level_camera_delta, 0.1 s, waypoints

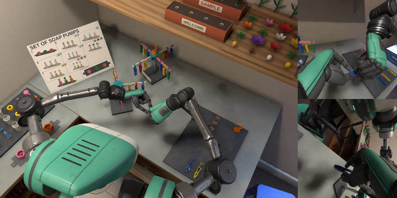R 25 984 589, -27 87 42, -73 10 -67, 9, tips 15 29 124, 15 63 126, 7 45 63, -10 43 56, -22 42 51. L -7 957 620, 55 69 -47, -73 12 -67, 0, tips 15 -36 124, 16 -57 126, 6 -45 63, -10 -42 56, -22 -42 51. Base. Camera 1181, 0 82 58, 100 0 0

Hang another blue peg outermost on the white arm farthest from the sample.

R500500500500500500499t500499500i501500500m500498504r500499504l501499501 L500499500500500502499t501488496i502512496m500500500r500501501l501501500 B500500500
